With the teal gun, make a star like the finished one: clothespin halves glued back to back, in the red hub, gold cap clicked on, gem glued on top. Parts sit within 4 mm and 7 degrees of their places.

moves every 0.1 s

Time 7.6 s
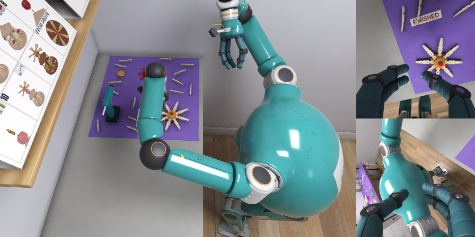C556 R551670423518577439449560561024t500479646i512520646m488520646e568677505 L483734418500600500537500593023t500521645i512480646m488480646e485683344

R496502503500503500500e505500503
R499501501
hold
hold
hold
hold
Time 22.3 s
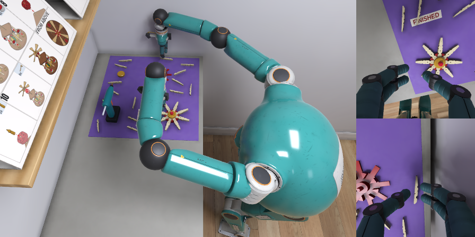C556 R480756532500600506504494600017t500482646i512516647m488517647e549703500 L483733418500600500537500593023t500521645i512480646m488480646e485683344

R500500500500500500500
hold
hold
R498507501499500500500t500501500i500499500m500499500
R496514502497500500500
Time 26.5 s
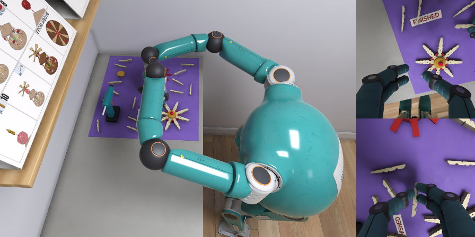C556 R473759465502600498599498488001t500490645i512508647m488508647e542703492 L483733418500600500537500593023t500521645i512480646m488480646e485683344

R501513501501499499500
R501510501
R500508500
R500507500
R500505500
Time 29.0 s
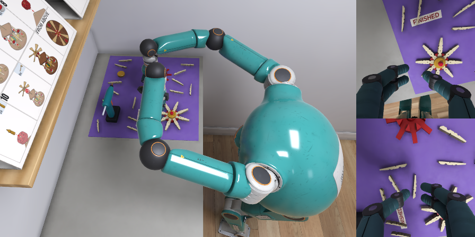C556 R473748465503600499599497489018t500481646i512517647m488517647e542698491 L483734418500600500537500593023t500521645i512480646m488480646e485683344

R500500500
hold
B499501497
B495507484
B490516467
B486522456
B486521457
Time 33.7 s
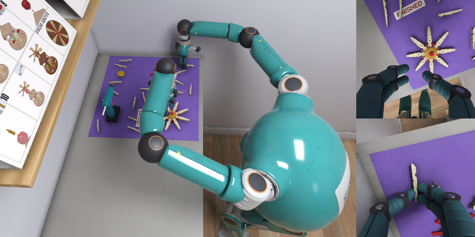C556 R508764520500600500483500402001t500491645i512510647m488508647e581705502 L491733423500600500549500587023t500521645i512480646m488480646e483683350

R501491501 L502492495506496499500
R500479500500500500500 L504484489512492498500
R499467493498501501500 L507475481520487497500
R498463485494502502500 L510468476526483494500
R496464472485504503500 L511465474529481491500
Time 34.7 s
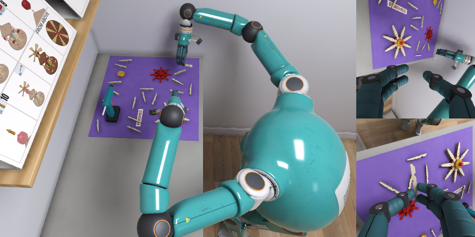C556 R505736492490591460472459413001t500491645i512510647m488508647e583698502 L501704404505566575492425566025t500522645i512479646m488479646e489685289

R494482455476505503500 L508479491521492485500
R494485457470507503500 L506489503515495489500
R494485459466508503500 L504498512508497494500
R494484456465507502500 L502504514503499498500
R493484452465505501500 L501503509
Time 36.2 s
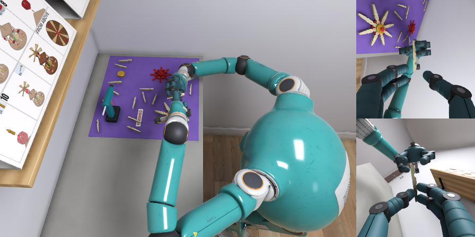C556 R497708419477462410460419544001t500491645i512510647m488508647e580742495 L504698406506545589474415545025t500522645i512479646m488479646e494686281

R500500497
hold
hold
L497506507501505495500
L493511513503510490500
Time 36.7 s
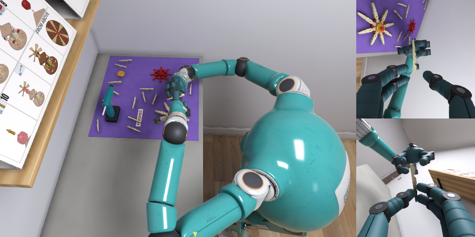C556 R497708419477460411461420546001t500491645i512510647m488508647e580744495 L504699407510544589473415545025t500522645i512479646m488479646e493687282

L492512515503510489500
L495509513502507492500t500496500i500504500m500504500
L500506511501504496500t500495500
L502505509t500495500i500505500m500505500
L502503505t500495500i500505500m500505500
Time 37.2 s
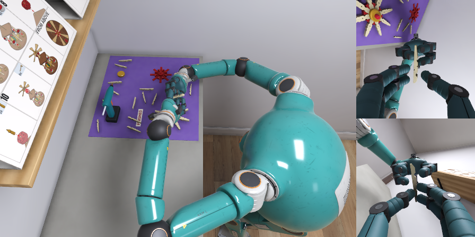C556 R497708419477460411460420546001t500491645i512510647m488508647e580744495 L502703413525539588468417546019t500518645i512482646m488482646e487694289

Lt500495500i500505500m500505500
Lt500495500i500505500m500505500
Lt500495500i500505500m500505500
Lt500495500i500505500m500505500
Lt500495500i500505500m500505500
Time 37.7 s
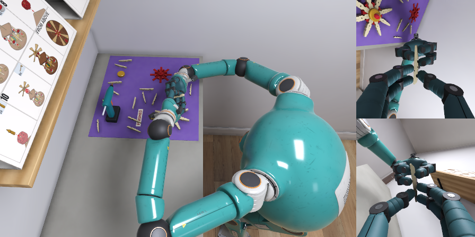C556 R497708419477460411460420546001t500491645i512510647m488508647e580744495 L503704414525539588468417546004t500511646i512489647m488489647e487694289

Lt500499500i500501500m500501500
Lt500496498i500502499m500502499
Lt500493496i500505497m500505497
L500500501t500492496i500506497m500506497
Rt500505498i500495498m500495498 Lt500492497i500506498m500506498
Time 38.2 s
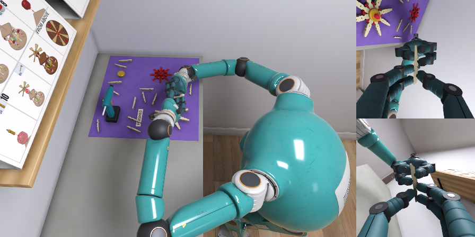C556 R497708419477460411460420546001t500491645i512510647m488508647e580744495 L503704414525539588468417546002t500510645i512490646m488490646e487694289

Rt500502499i500498499m500498499 Li500506498m500506498
Rt500499500i500501500m500501500
Rt500498500i500502500m500502500
Rt500497500i500503500m500504500
Rt500496500i500504500m500505500
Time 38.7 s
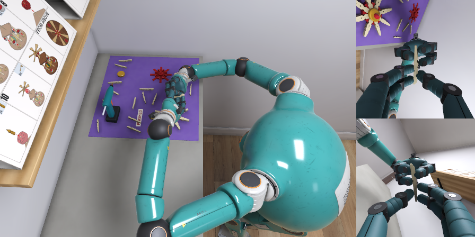C556 R497708419477460411460420546005t500488646i512512647m488510647e580744495 L503704414525539588468417546002t500510646i512490647m488490647e487694289

Rt500493500i500507500m500508500
Rt500494500m500506500
hold
hold
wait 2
R501501501
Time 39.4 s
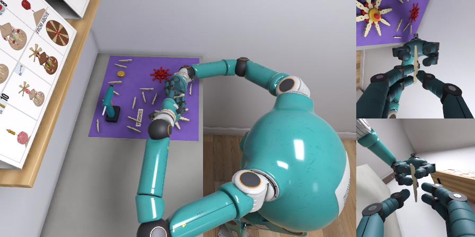C556 R497708419477460411460420546020t500481646i512518647m488518647e580744495 L503704414525539588468417546002t500510646i512490647m488491647e487694289

R503504509
R505508519 L499500498
R508513528 L495498490
R509515532 L491497483498499498500
R507511526 L487504487490495493500e505493495
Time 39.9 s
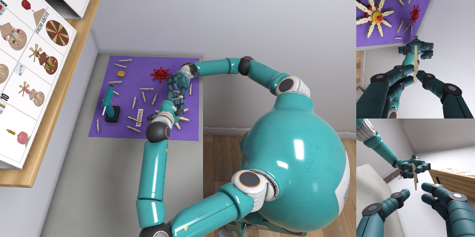C556 R500713430477460411461420546020t500481646i512518647m488518647e586744497 L501703410525540588466418547002t500510646i512490647m488491647e489694286

R505507517500499500500 L484514496480490486500e497489511
R502504509 L480525505472485482500e489490525
L476533511468480480500e485490536
L475535512467476481500
L476534512468473484500
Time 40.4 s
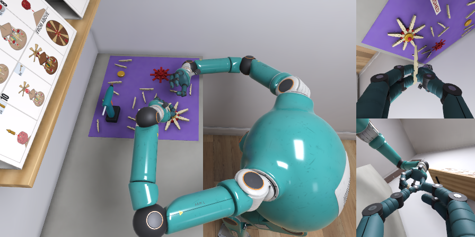C556 R501715434477460411460420546020t500481646i512518647m488518647e588744498 L491716411520568570434457561002t500510646i512490647m488491647e483688300

L478534511469470487500
L479532511470469490500
L478534511471468492500
L477537512472467495500
L476542513474467499500
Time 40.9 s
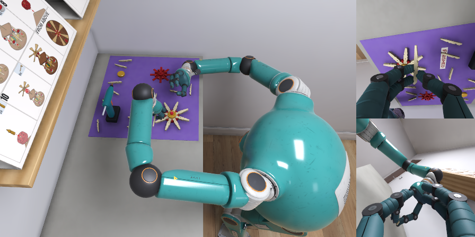C556 R501715434477460411460420546020t500481646i512518647m488518647e588744498 L477737417508596527402503519002t500510646i512490647m488491647e480684327

L476545513477469501500
L481541509483476502500
L488532505489484503500e504508531
L494525503494492502500e503506515
L498519502
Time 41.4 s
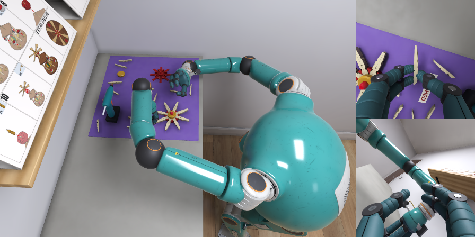C556 R501715434477460411460420546020t500481646i512518647m488518647e588744498 L468756420500600500402500480002t500510646i512490647m488491647e481688348

L499511500
L500504500501500500500
hold
hold
L500505501501500502500
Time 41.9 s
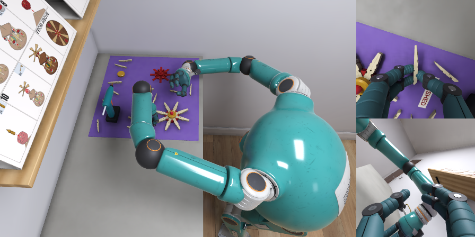C556 R501715434477460411460420546020t500481646i512518647m488518647e588744498 L468759420500600500402500480002t500510646i512490647m488491647e481690348

L500510501503501504500
L499511500502501503500
L500509500
L500508500
L500507500
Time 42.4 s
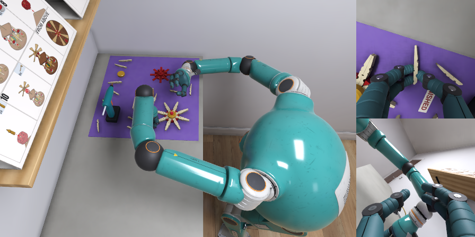C556 R501715434477460411460420546020t500481646i512518647m488518647e588744498 L468764420497600502402497480002t500510646i512490647m488491647e480691347

L500504500
hold
hold
L500501500t500496498i500503499m500503499
L500500500t500501500i500501500m500501500
Lt500502500i500498500m500498500
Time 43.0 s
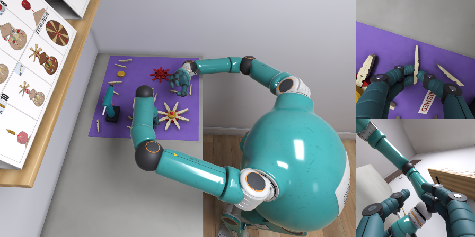C556 R501715434477460411460420546020t500481646i512518647m488518647e588744498 L468765420497600502402497480003t500511646i512491646m488490647e480691347

Lt500502500i500497500m500497500
Lt500503500i500495500m500496500
Lt500507500i500492500m500494500
hold
Lt500504500i500494501
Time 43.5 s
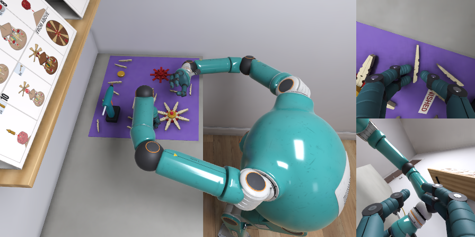C556 R501715434477460411460420546020t500481646i512518647m488518647e588744498 L468765420497600502402497480016t500518646i512484646m488484647e480691347

Li500495501
L500495500
L499482500i500496501
L495474498500493500500i500500501
L487478495500476499500i500502500
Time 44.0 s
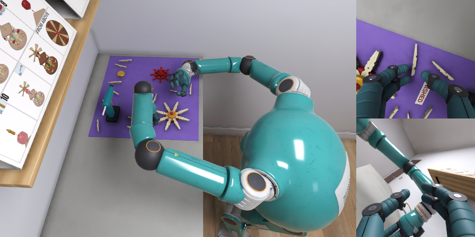C556 R501715434477460411460420546020t500481646i512518647m488518647e588744498 L466757420496600502404497472019t500518646i512480647m488483647e481689346

L481488492500461497500i500503500
L478497491500455497500
L479502491499459497500
L484503493499469498500
L491503496499481499500
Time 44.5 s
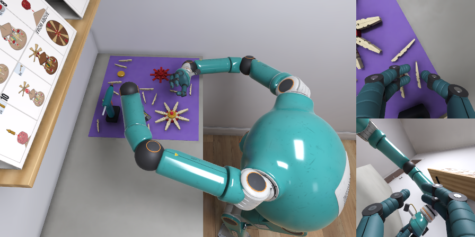C556 R501715434477460411460420546020t500481646i512518647m488518647e588744498 L457756416500600500441500420018t500518646i512483647m488483647e481688346

L496501499500492500500
hold
hold
hold
L499508501
L498516502
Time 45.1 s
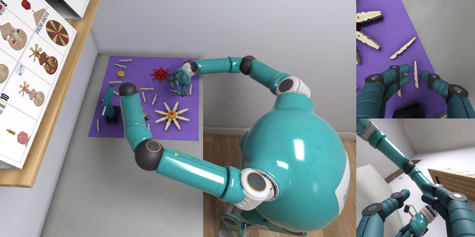C556 R501715434477460411460420546020t500481646i512518647m488518647e588744498 L455757415500600500446500416018t500518646i512483647m488483647e481689346

L498518501499501500500
L499514501t500495500i500505500m500504500
L500511500t500494500i500506500m500505500e500502502
L500510500t500494500i500506500m500505500
Lt500494500i500506500m500505500
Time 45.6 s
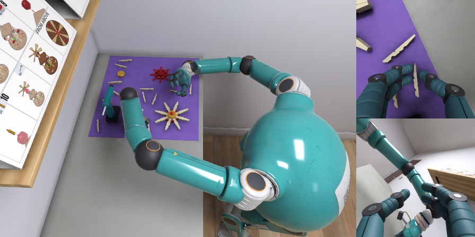C556 R501715434477460411460420546020t500481646i512518647m488518647e588744498 L455765416500600499446499416008t500513646i512488647m488487647e480692348

Lt500494500i500506500m500505500
Li500506500m500505500
L501503501i500506499m500506499
Lt500495498i500503499m500502499
Lt500492496i500504497m500504498
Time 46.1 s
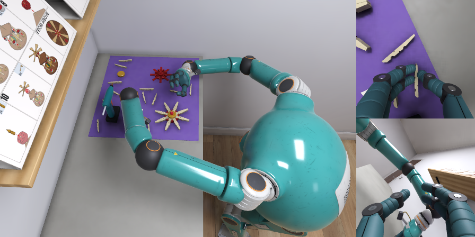C556 R501715434477460411460420546020t500481646i512518647m488518647e588744498 L455764416500600499446499416002t500511647i512492648m488491647e480692348

Lt500489495i500505497m500505497
hold
R500500500499500499500t500497500i500503500m500503500 L501501501i500506498m500506498
R499502500496499493500 L501490501
R498504501491496485500 L502476501501501500500m500506498
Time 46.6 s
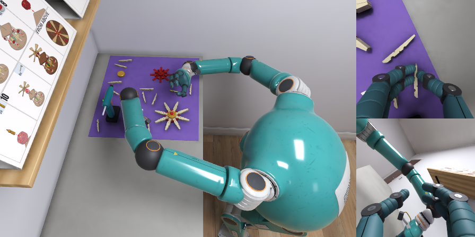C556 R501715434476459412457423547023t500479646i512520647m488520647e588745498 L455764416500600499446499416001t500510646i512492647m488491647e480691348

R498506501484493476500 L504463500504505499500
R497508500479491470500 L509457499507511497500
R496508499476488468500 L517451499513521495500
R496506497476488470500 L525450500519529494500
R494500492482490478500 L526456500521531495500
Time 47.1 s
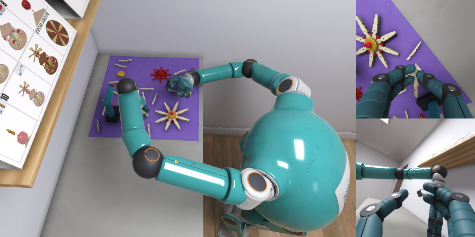C556 R499718434466444424419477554025t500478646i512521647m488521647e591749497 L462740417508598517424517437001t500509646i512492647m488491647e480683335

R492493487489494487500 L524464500522529497500
R491490486494497494500 L522471500525531500500
R493492488 L520475499528532502500
R496495493 L521475500531532505500
L522475500533531507500e500516466
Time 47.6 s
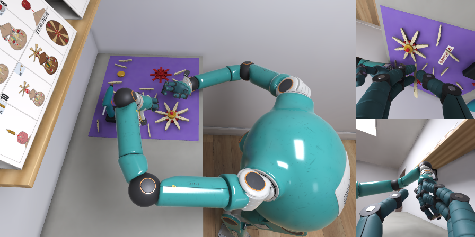C556 R495714428463441428414493550025t500478646i512521647m488521647e587750495 L475723418526581552405530501001t500509646i512492647m488491647e479688317

L522474500535528510500
L522474500535525512500
L522477500533521513500
L520479501530517512500
L515484501523512510500
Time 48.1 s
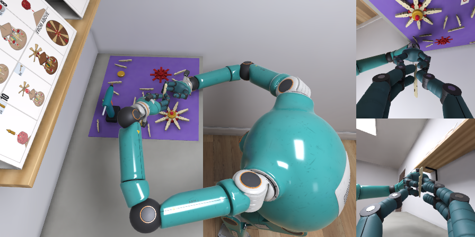C556 R495714429463441428414492550025t500478646i512521647m488521647e587750495 L487709419540548578414492550001t500509646i512492647m488491647e480698303

L510490501515507507500
L505495500508504503500
hold
Lt500492497i500507497m500508497
hold
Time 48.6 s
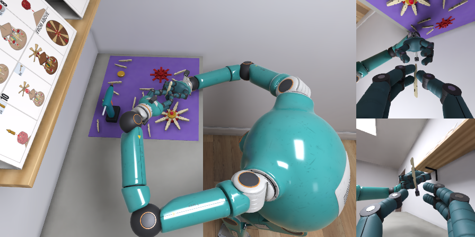C556 R495714429463441428414492550025t500478646i512521647m488521647e587750495 L490706419543540581418479554001t500509646i512492647m488491647e480702301

R500498500501500500500
R501489499504501499500
R503479499507502498500
R504473499510502497500
R504471498511502496500
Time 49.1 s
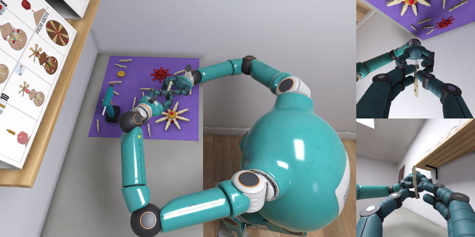C556 R496707428461449424415490551025t500478646i512521647m488521647e589742499 L490706419543540581418479554001t500510646i512492647m488491647e480702301

R502474497509502497500
R501480496506501498500t500505500i500495500m500495500
R499487494504501499500i500494500
R497493493t500505500i500494500m500495500
R497498495t500505500i500494500m500494500
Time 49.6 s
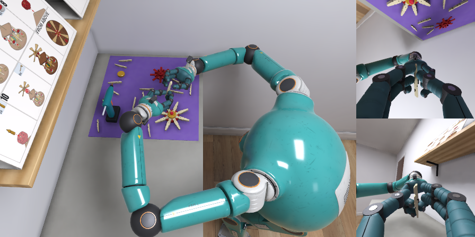C556 R496698425457459419415487552016t500483646i512516647m488516647e589731503 L490706419543540581418479554001t500510646i512492647m488491647e480702301

Rt500505500i500494500m500495500
Rt500505500i500494500m500494500
Rt500505500i500494500m500494500
Rt500505500i500494500m500494500
Rt500501500i500498500m500497500
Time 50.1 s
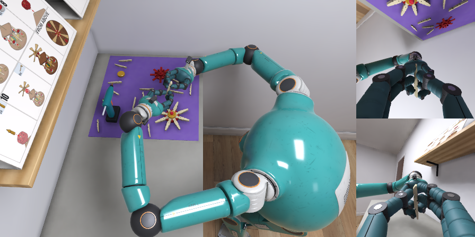C556 R496698425457459420415487552004t500488646i512510648m488510647e588731503 L490706419543540581418479554001t500510646i512492647m488491647e480702301

Rt500504498i500496498m500497498
Rt500507496i500494496m500495497
Rt500509496i500493497m500494497
Ri500493497
Lt500493497i500505498m500505497
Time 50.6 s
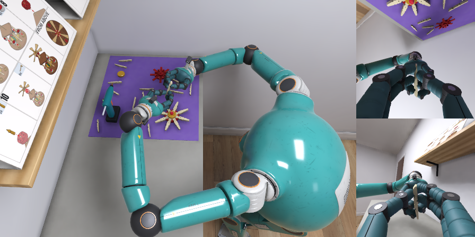C556 R496698425457459420415487552002t500489645i512509647m488509647e588731503 L490706419543540581418479554001t500510646i512492647m488491647e480702301

Lt500498499i500502499m500502499
Lt500501500i500499500m500499500
Lt500502500i500498500m500498500
Lt500503500i500497500m500497500
Lt500504500i500496500m500496500
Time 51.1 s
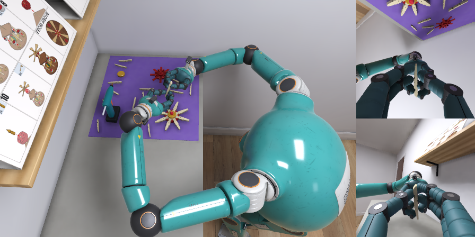C556 R496698425457459420415487552002t500489645i512509647m488509647e588731503 L490706419543540581418479554006t500513646i512490647m488488647e480702301

Lt500508500i500492500m500493500
hold
Lt500504499
hold
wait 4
L500500499
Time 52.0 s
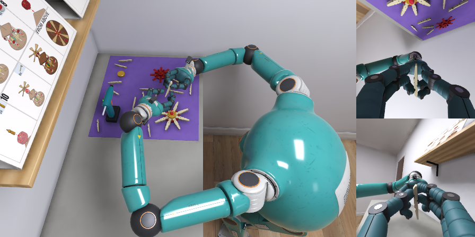C556 R496698425457459420415487552002t500489645i512509647m488509647e588731503 L490706419543540581418479554020t500519645i512482647m488482647e480702301

L496496492
R501500502 L491491483
R505504509 L486487474
R509509517 L484486471
R510512521504501500500 L488488477
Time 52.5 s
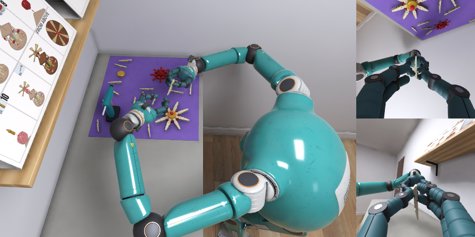C556 R498701430457459419416487552002t500489645i512509647m488509647e592731504 L484700408543540581418479553020t500519645i512482647m488482647e483700295

R509513523511502501500 L492492485
R509514526523504504500 L496497493
R510516531534505507500
R511518535540503507500 L500500500
R511519537540501507500
